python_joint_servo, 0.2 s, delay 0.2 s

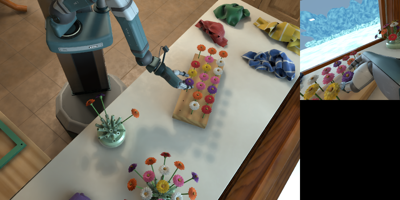R joints -54 42 120 -48 71, 396 521 145, -7 86 -50, 100 8 0, 31, tips 15 15 124, 15 78 126, 7 44 74. Torso joints 618. Base. Camera 1047 192 1177, -49 11 -87, 18 98 3
arm.servo_j([-0.938, 0.727, 2.086, -0.832, 1.241])
arm.gripper.move(0.031)
arm.move_thumb(0.015, 0.015, 0.124)
arm.move_index(0.015, 0.078, 0.126)
arm.move_middle(0.007, 0.044, 0.074)
torso.move(0.618)
base.move(0.000, 0.000, 0.000)

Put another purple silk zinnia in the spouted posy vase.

arm.servo_j([-0.937, 0.744, 2.083, -0.846, 1.241])
arm.gripper.move(0.024)
arm.move_thumb(0.015, 0.018, 0.124)
arm.move_index(0.015, 0.071, 0.126)
